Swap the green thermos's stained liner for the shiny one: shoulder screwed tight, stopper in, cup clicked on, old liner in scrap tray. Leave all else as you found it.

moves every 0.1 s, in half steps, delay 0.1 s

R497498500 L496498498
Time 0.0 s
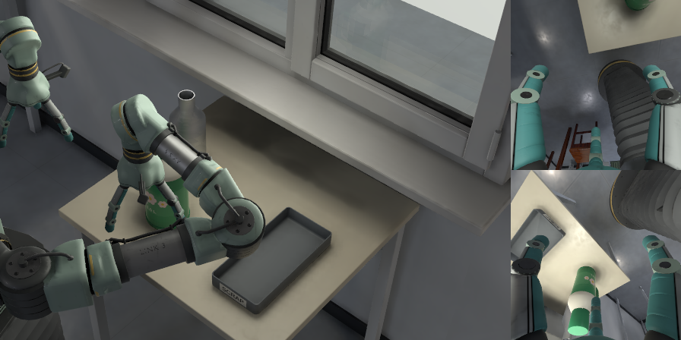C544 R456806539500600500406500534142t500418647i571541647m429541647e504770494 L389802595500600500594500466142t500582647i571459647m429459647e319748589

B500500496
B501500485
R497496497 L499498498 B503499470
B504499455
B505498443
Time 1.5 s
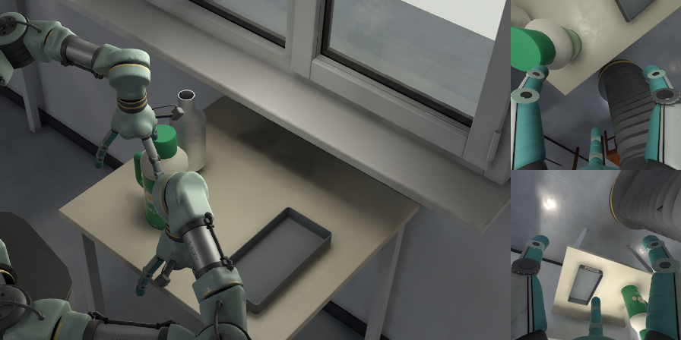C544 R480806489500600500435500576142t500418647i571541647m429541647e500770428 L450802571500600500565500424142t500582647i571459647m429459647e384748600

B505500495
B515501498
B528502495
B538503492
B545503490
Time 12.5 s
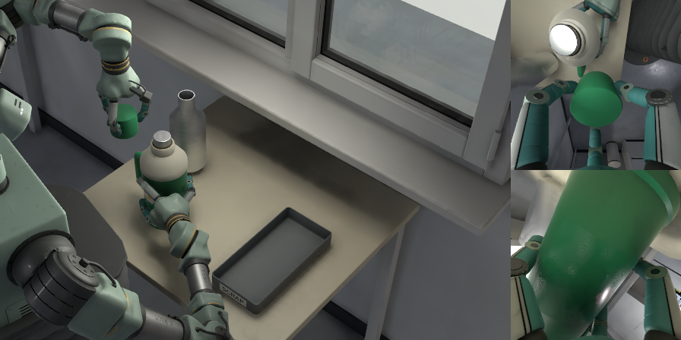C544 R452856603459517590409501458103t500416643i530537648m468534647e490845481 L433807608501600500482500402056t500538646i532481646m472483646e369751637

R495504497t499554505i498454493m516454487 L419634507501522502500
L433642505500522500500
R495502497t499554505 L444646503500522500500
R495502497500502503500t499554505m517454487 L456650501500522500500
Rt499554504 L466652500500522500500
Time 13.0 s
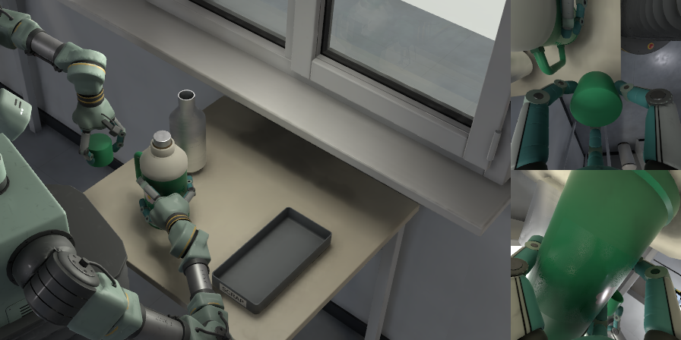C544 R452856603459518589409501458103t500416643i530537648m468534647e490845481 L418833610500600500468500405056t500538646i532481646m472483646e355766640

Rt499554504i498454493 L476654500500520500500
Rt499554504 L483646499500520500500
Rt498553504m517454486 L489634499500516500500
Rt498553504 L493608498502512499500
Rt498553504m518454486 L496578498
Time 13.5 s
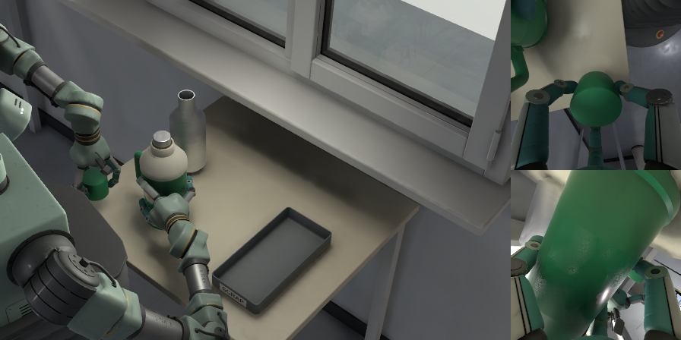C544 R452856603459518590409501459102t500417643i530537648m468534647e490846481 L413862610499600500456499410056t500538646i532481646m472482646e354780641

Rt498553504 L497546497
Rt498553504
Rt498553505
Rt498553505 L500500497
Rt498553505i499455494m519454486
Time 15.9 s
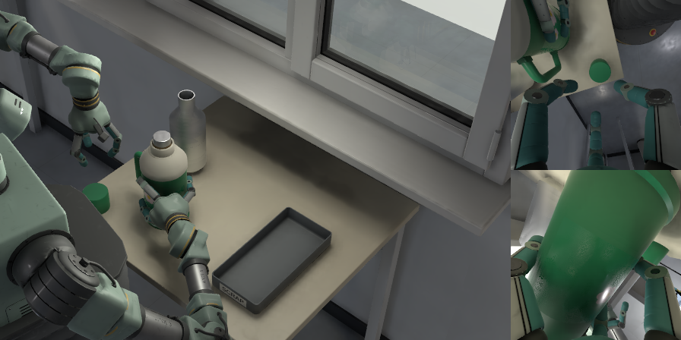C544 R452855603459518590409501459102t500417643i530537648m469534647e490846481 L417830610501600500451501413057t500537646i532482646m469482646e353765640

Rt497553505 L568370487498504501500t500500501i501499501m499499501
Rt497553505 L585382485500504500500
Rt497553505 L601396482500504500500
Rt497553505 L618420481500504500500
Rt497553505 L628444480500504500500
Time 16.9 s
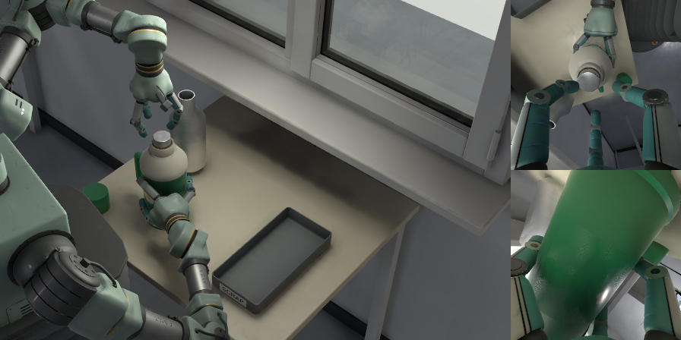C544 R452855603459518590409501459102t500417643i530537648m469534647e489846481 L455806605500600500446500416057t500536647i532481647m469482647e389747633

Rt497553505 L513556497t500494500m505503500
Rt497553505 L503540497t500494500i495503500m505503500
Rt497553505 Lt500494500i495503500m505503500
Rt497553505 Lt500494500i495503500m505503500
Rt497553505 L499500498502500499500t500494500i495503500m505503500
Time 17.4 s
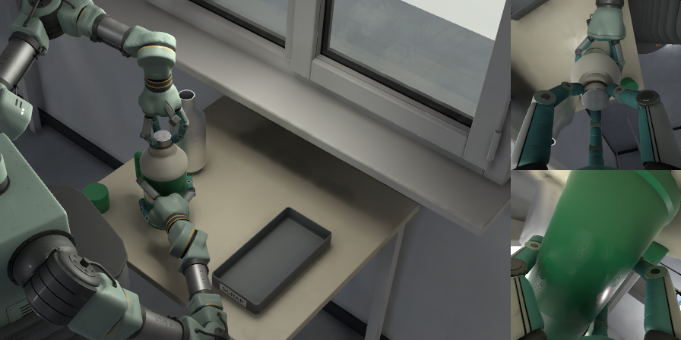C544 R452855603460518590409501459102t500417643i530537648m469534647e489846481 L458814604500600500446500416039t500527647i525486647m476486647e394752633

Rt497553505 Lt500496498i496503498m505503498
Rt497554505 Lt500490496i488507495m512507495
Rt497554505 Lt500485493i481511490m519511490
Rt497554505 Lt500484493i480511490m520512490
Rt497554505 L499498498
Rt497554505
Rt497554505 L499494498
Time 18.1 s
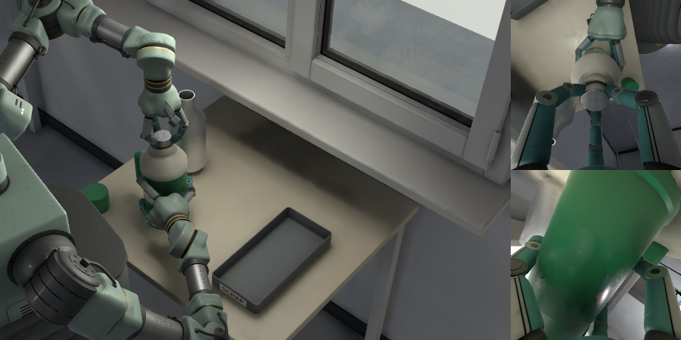C544 R452855603460518590409501459102t500417643i530537648m469534647e489846481 L458815604500600500446500416035t500525647i523487646m478487647e394752633

Rt497554505 L499478498
Rt497554505 L497458500
Rt497554505 L492440509500498500500
Rt497554505 L483434523500496500500
Rt497554505 L462452554500492500500
Rt497554505 L444478582500488500500
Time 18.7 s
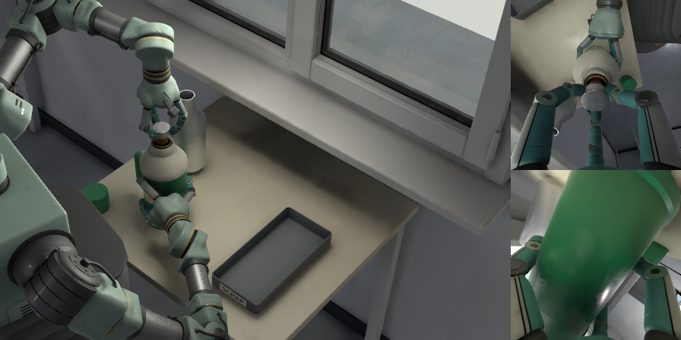C544 R452855603460518590409501459102t500417643i530537648m469534647e489846481 L457808606500600500446500416035t500525646i523487646m478487647e392748632

Rt497554505 L430510602500486500500
Rt497554505 L425534609500484500500
Rt497554505 L425556606500484500500
Rt497554505 L430574600501484502500
Rt497554505 L440592586501484502500
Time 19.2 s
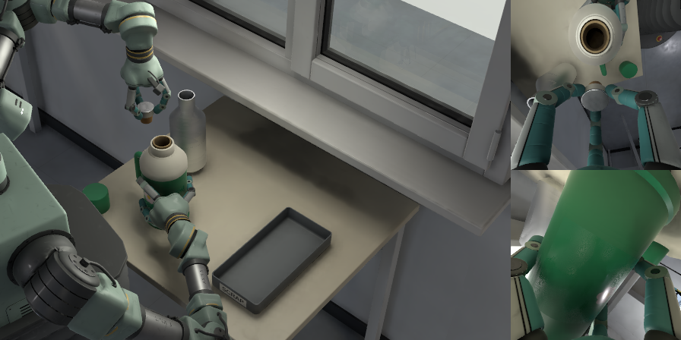C544 R452855603460518590409501459102t500417643i530537648m469534647e489846481 L445809624501600500454500411035t500525646i523487646m478487647e376751637

Rt497554505 L448606574501484502500
Rt497554505 L459620556500482500500
Rt497554505 L468630543500482500500
Rt497554505 L479636528500482500500
Rt497554505 L486640517502484499500
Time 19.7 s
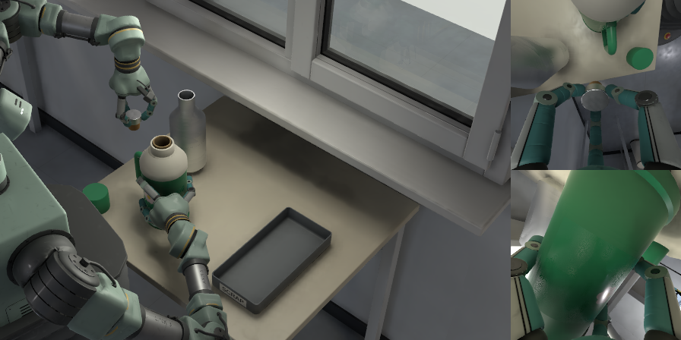C544 R452855603460518590409501459102t500417643i530537648m469534647e489846481 L436830638500600500464500407035t500525646i523487646m478487647e366763640

Rt497554505 L491642511502484499500
Rt497554505 L493642504502484499500i482512491m519512490
Rt497554505 L496632501500486500500
Rt497554505 L499616498500488500500
Rt497554505 L500592497
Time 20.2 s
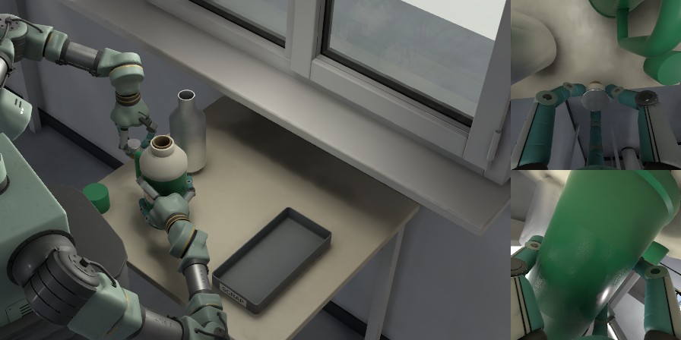C544 R452855603460518590409501459102t500417643i530537648m469534647e489846481 L434857641500600500475500403035t500525647i523487646m478487646e366777641

Rt497554505 L500566497
Rt497554505 L500540497
Rt497554505
Rt497554505
Rt497554505
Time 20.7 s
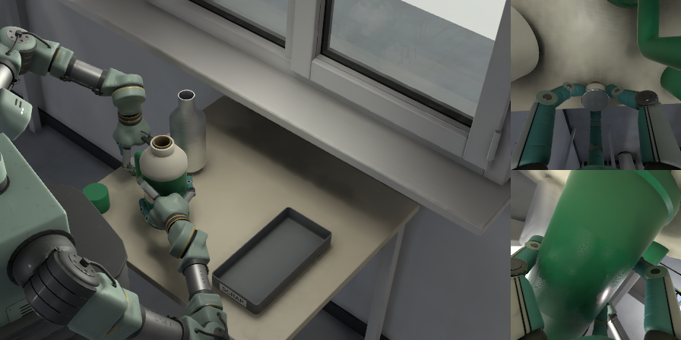C544 R452855603460518590409501459102t500417643i530537648m469534647e489846481 L434870641500600500478500402035t500525647i523487646m478487646e369784641

Rt497554505
Rt497554505
Rt497554505 Lt500488496i486509494m514509494
Rt497554505 L499500498t500496498i495503498m505503498
Rt497554505 L499498498t500501500i501500500m499500500
Rt497554505 Lt500502500i502499500m498499500
Rt497554505 L499496498t500503500i503498500m498498500
Rt497554505 Lt500504500i503498500m497498500
Rt497554505 L500486497t500512500i510494500m490495500
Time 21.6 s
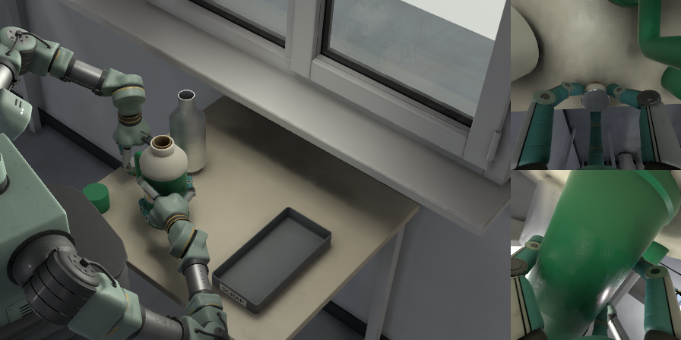C544 R452855603460518590409501459102t500417643i530537648m469534647e489846481 L434871641500600500478500403041t500528647i525485646m475485647e369784641

Rt497554505 L500460497t500515500i512493500m487493500
Rt497554505 L499428496500504500500e494460502
Rt497554505 L499394493500510500500e490440501
Rt497554505 L498368489500516500500
Rt497554505 L497354481500520500500
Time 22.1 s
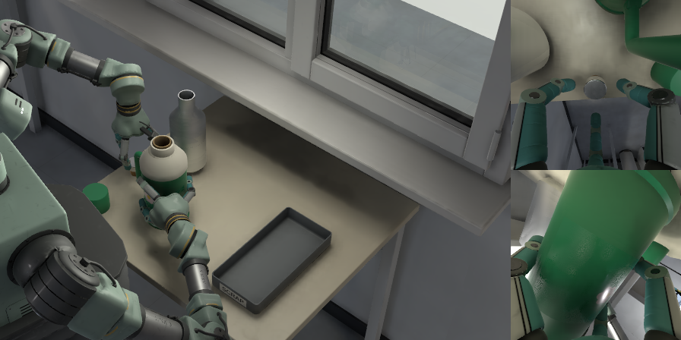C544 R452855603460518590409501459102t500417643i530537648m469534647e489846481 L434860641500600500475500403070t500543647i537479647m463478647e367779641

Rt497554505 L496348474500520500500
Rt497554505 L496348464501522502500
Rt497554505 L497350450501522502500
Rt497554505 L501356436501522502500
Rt497554505 L506364421500522500500
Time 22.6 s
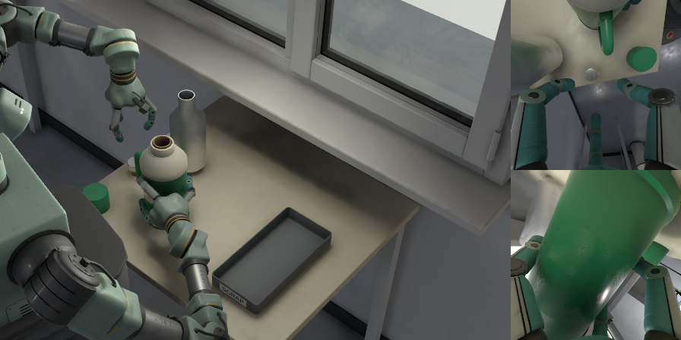C544 R452855603460518590409501459102t500417643i530537648m469534647e489846481 L433832635500600500462501408071t500544647i538478647m462478647e363765640

Rt497554505 L517380406498522501500
Rt497554505 L532396396498522501500
Rt497554505 L557424391498522501500
Rt497554505 L582450393500522500500
Rt497554505 L604482406500522500500
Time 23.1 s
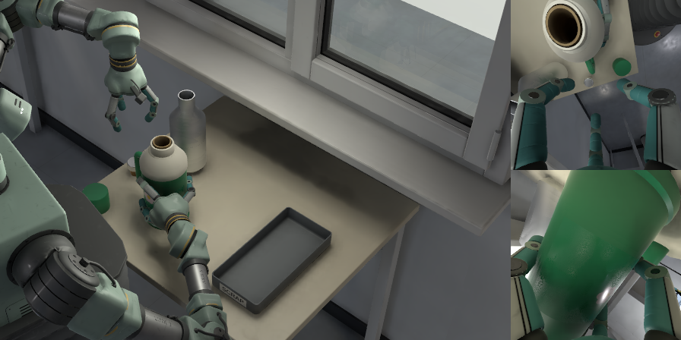C544 R452855603460518590409501459102t500417643i530537648m469534647e489846481 L439811617500600500449500414071t500544647i538478647m462478647e370752638

Rt497554505 L614508424500520500500
Rt497554505 L595530448500516500500
Rt497554505 L566544467t500496500i496502500m504502500
Rt497554505 L535552483499506498500t500495500m504503500
Rt497554505 L515554493t500495500i496502500m504503500
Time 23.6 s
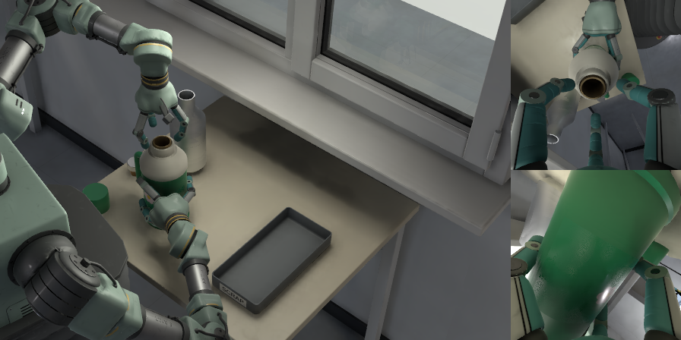C544 R452856603460518590409501459102t500417643i530537648m469534647e489846481 L457814605500600500440500420068t500542647i537479647m464479647e392751633

Rt497554505 L503540497t500495500i496502500m504503500
Rt497554505 Lt500495500i496503500m504502500
Rt497554505 Lt500495500i496503500m505502500
Rt497554505 L499500498t500499500i496503500m505502500
Rt497554505 Lt500501500i496502500m504503500
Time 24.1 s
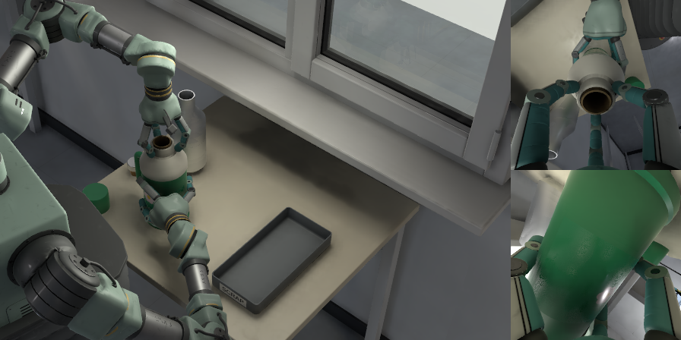C544 R452855603460518590409501459102t500417643i530537648m469534647e489846481 L458821605500600500439500421055t500536647i531482647m470482647e394755634

Rt497554505 Li500499500m504503500
Rt497554505 Lt500498500i498501500m501501500
Rt497554505 Lt500487496i487507495m513507495
Rt497554505 L499498498500496500500t500477492i474515488m524513488
Rt497554505 L499498498501474502500t500472488i468519482m532518482
Rt497554505 L499496498501444502500t500473489
Rt497554505 L499496498500408500500m530518483
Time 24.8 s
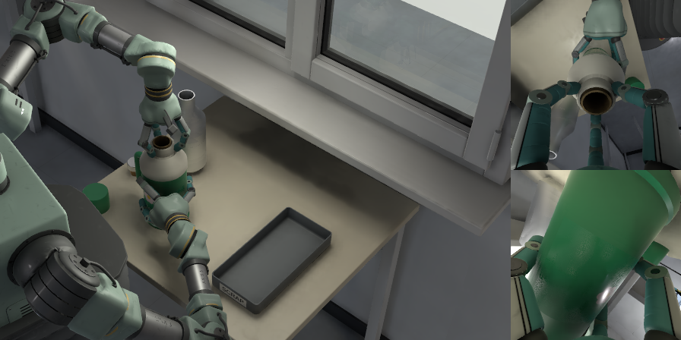C544 R452855603460518590409501459102t500417643i530537648m469534647e489846481 L458821605500600500441500419049t500534646i529484646m474484646e394755634

Rt497554505 L499496498502382499500i467516483m527520484
Rt497554505 L499496498502358499500i466515483
Rt497554505 L499496498502344499500
Rt497554505 L499496498500334500500
Rt497554505 L499496498500332500500
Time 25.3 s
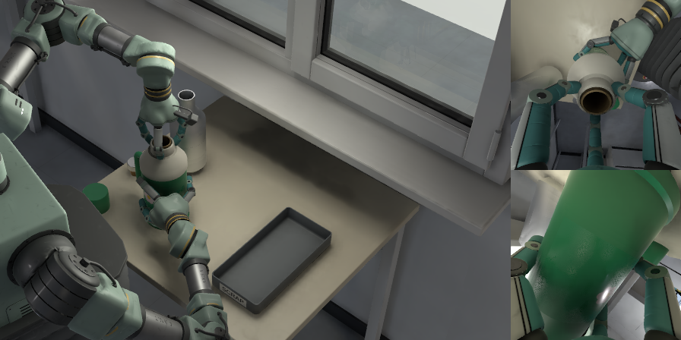C544 R452855603459518590409501459102t500417643i530537648m469534647e489846481 L457821605500600500511500401049t500534646i529485646m474484646e394758635

Rt497554505 L499496498500330500500
Rt497554505 L499496498501330502500
R496504495t497554505 L499496498501330502500
Rt497554505 L497496497501332502500
Rt497554505 L497496497500332500500
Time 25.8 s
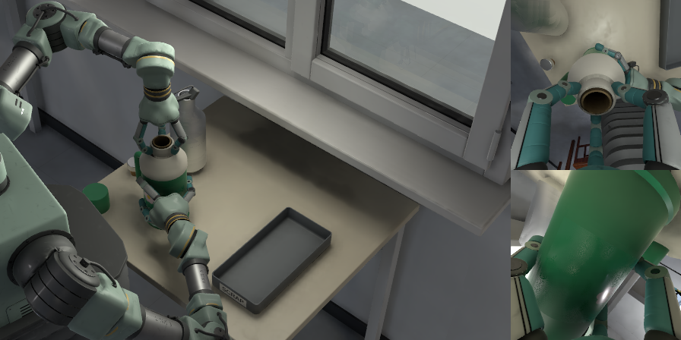C544 R452855603460518590409501459102t500417643i530537648m469534647e489846481 L457821604500600500594500466049t500534646i528484646m473485646e394763635

Rt497554505 L497496497500330500500
Rt497554505 L499496498500330500500
Rt497554505 L499496498501330502500i470518484m530518483
Rt497554505 L500496497501330502500
Rt497554505 L500496497501330502500
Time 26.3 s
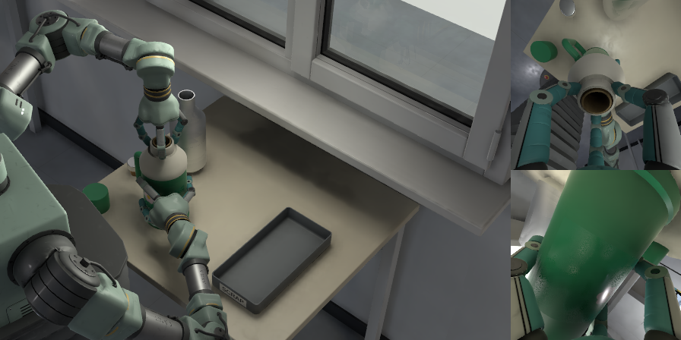C544 R452856603460518590409501459102t500417643i530537648m469534647e489846481 L458820604501600500573500569049t500534646i528484646m473485646e395769636

Rt497554505 L500496497500330500500
Rt497554505 L499496498500338500500t500480493i476514489m524514488e514546498
Rt497554505 L499496498500372500500t500493498i491505497m509505497
Rt497554505 L499496498500416500500t500501500i501500500m499500500
Rt497554505 L499496498500460500500t500502500i502499500m499499500
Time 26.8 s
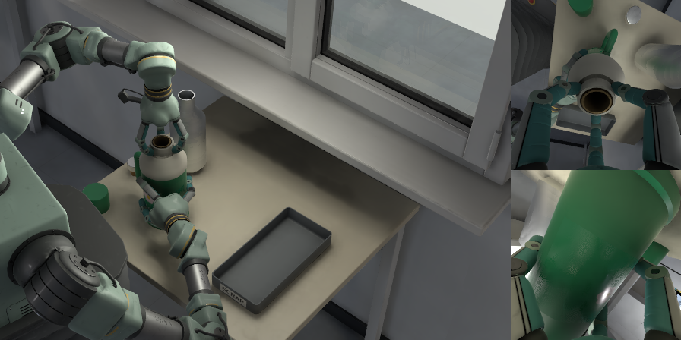C544 R452856603460518590409501459102t500417643i530537648m469534647e489846481 L458820604500600500474500597050t500534646i528484646m473484646e397776636

Rt497554505 L499498498500498500500t500503500i503499500m498499500
Rt497554505 L499498498500550500500t500504500i503498500m497499500
Rt497554505 L497498500500598500500
Rt497554505 L497498500500634500500t500501500
Rt497554505 L497496500500650500500i502499500m497498500
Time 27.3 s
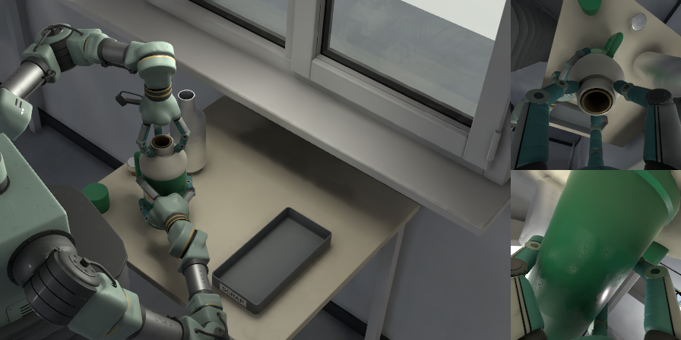C544 R452856603460518590409501459102t500417643i530537648m469534647e489846481 L458820604500600500477500597059t500539646i532481646m469482647e397776636

Rt497554505 L499498498500656500500
Rt497554505 L500496500500658500500t500501500
Rt497554505 L500498500500660500500i501499500
Rt497554505 L500498500500660500500
Rt497554505 L499498498500660500500
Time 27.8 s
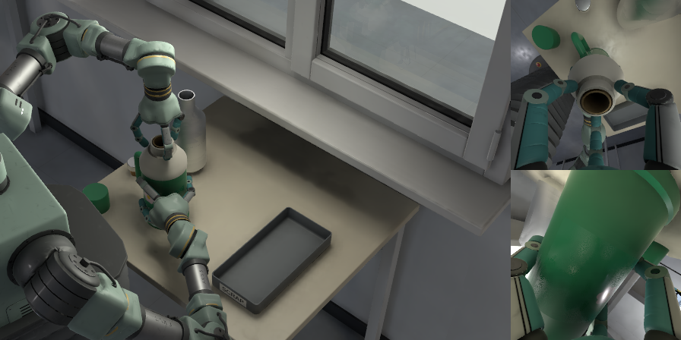C544 R452856603460518590409501459102t500417643i530537648m469534647e489846481 L458820604500600500570500571062t500540646i534480646m466480647e395769636

Rt497554505 L499496498500658500500
Rt497554505 L499496498500658500500
Rt497554505 L499498498500658500500
Rt497554505 L500498497500660500500
Rt497554505 L500498497500660500500
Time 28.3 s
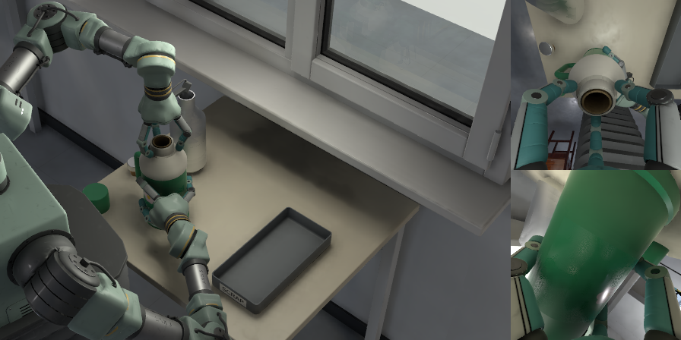C544 R452856603460518590409501459102t500417643i530537648m469534647e489846481 L458820605500600500597500475063t500540646i534480646m466480647e395762635

Rt497554505 L500496497500660500500
Rt497554505 L499496498500660500500
Rt497554505 L499498498500660500500
Rt497554505 L499498498500660500500t500497500i497502500m504502500
Rt497554505 L499498498500660500500t500496500i496503500
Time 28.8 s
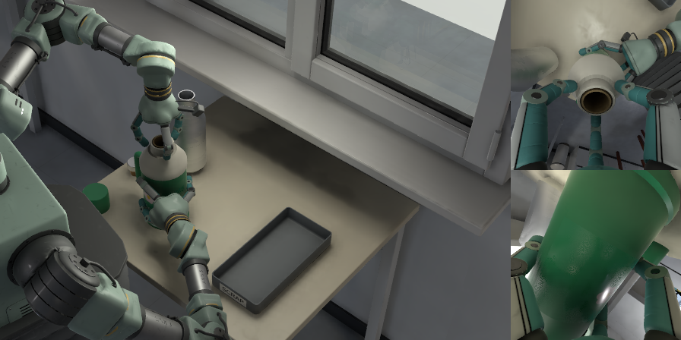C544 R452856603460518590409501459102t500417643i530537648m469534647e489846481 L458820604500600501526500403063t500540646i534480646m466480647e394757634

Rt497554505 L499498498498652501500m504502500
Rt497554505 L499498498500612500500t500496500i496502500m504502500
Rt497554505 L500498497500566500500t500496500i496502500m504502500
Rt497554505 Li501500500m504502500
Rt497554505 L499496498500510500500t500497500i496504499m505503499
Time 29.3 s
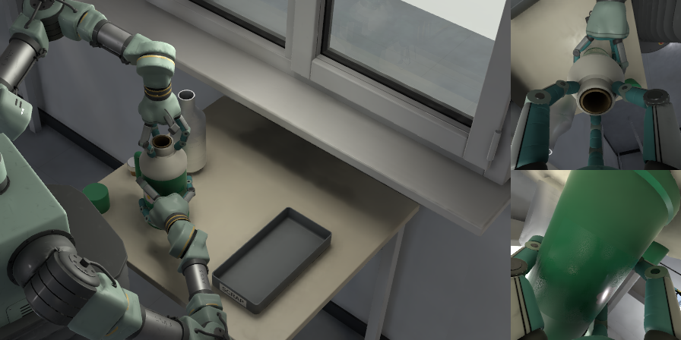C544 R452856603460518590409501459102t500417643i530537648m469534647e489846481 L458820604500600500442500418053t500535646i530482646m471483647e394753633

Rt497554505 Lt500487496i483511494m518510493
Rt497554505 Lt500478491i471517486m529516485
Rt497554505 Lt500474489i468519483m532518482
Rt497554505 L499496498500492500500t500475490
Rt497554505 L499496498500452500500
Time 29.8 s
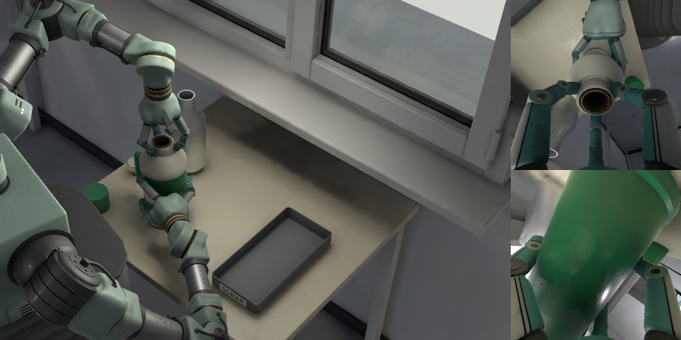C544 R452856603460518590409501459102t500417643i530537648m469534647e489846481 L458820604500600500439500421049t500533646i529483646m473484646e394753633

Rt497554505 L499496498500406500500t500476490i469518483
Rt497554505 L500496497500368500500m530518483e502524506
Rt497554505 L500496497500348500500
Rt497554505 L500496497500340500500
Rt497554505 L499496498500338500500
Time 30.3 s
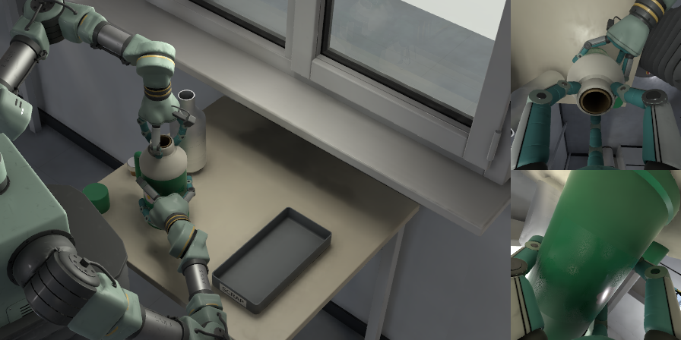C544 R452856603460518590409501459102t500417643i530537648m469534647e489846481 L458820604500600500501500400049t500533646i529484646m473484646e394756634

Rt497554505 L499496498500338500500
Rt497554505 L500496500500338500500
Rt497554505 L500496500500336500500
Rt497554505 L500494500501336502500
Rt497554505 L500496500501336502500
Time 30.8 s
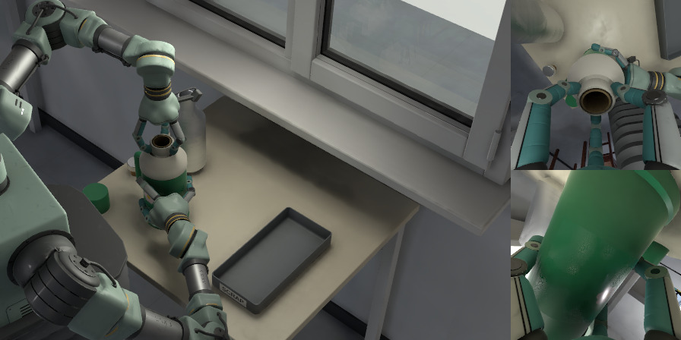C544 R452856603460518590409501459102t500417643i530537648m469534647e489846481 L458820604500600500588499453049t500533646i529484646m473484646e394761635

Rt497554505 L500494500501336502500i469517484
Rt497554505 L499496498500336500500e505536503
Rt497554505 L499496498500336500500
Rt497554505 L497496500500336500500
Rt497554505 L497494500501338502500
